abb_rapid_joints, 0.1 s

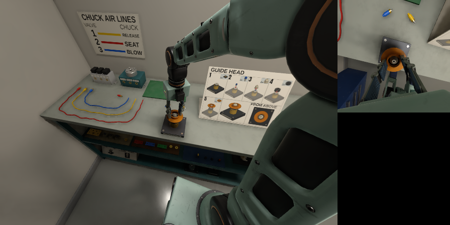R joints -29 11 11 111 -3 58 2, 356 260 123, 1 0 -100, 63 -78 1, 45. Torso joints 314. Base. Camera -7 161 567, 61 22 -76, 34 -94 0
MoveAbsJ [-28.5,10.8,11.5,110.8,-2.9,58.4,2.2], vmax, fine, tool0;
g_MoveTo 45.4;
Set_torso [314.3];
Set_base [0.0,0.0,0.0];

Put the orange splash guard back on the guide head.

MoveAbsJ [-28.5,11.0,11.5,111.1,-3.0,58.0,2.2], vmax, fine, tool0;
g_MoveTo 32.7;
